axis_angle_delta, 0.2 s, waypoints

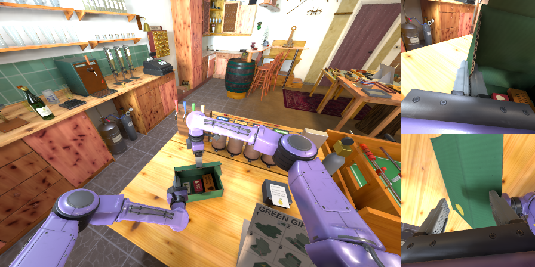R 563 -85 265, -5 0 -100, -100 0 5, 75. L 557 31 126, 98 1 -17, 1 -100 1, 6. Base. Camera 134 -16 766, 77 -15 -63, -19 -98 0

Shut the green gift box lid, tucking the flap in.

right position: -0.3 0.0 -6.1; rotation: 0.00 -1.00 0.01 10.9; gripper: 7.5
left position: 0.0 -0.2 0.1; rotation: -0.46 0.55 -0.70 0.4; gripper: 0.0
base: 0.0 0.0 0.0
